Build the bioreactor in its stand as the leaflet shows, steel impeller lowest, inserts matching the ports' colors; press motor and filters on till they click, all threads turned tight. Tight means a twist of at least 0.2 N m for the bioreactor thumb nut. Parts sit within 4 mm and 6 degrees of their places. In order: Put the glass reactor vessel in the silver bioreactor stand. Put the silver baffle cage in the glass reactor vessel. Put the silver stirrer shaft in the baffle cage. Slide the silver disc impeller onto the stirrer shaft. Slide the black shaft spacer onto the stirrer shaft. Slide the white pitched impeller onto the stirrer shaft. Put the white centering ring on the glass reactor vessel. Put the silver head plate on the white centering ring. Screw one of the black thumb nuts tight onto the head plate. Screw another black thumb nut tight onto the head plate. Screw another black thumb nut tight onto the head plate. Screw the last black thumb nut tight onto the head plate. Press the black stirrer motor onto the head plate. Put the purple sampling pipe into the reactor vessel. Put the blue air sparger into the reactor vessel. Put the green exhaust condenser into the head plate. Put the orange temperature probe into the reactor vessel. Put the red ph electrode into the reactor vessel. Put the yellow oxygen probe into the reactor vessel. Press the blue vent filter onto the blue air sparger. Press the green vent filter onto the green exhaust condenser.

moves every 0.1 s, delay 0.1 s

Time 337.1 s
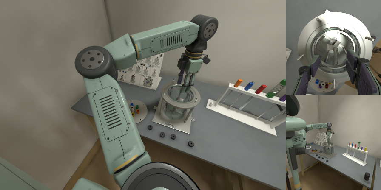C544 R551580355499600499518499402056e470540319 E522545

R492476503500500500488
R482486507
R469496511
R459505514
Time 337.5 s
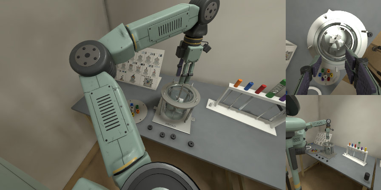C544 R545571357500600499518499402048e470536317 E522545

R452512516
R450516516
R450517516500499500500
R449518517
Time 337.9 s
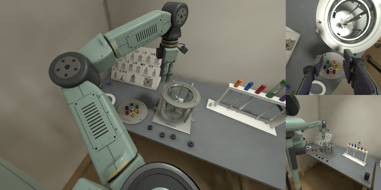C544 R524576363500600499518499402044e457541312 E522545

R451519516
R451519516
R450519517
R450519517e484507486
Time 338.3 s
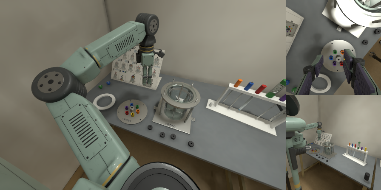C544 R502585370500600499518499402044e447548306 E522545

R452518516e487500484
R451518516501499501500e488504487
R450518516e489510491
R451518516500499500500e491511493
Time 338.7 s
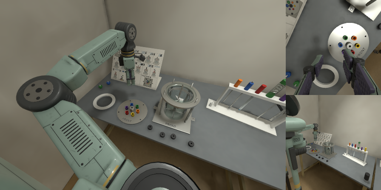C544 R481592377500600499519499402044e440551300 E522545

R450519517
R451519516
R450520516
R452519516
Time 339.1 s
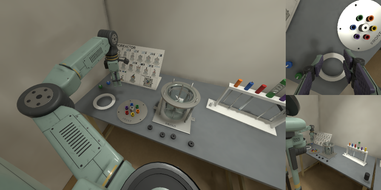C544 R461600383500600499520499402044e437556299 E522545

R452521517
R454523516501499500500
R458525515
R466527512
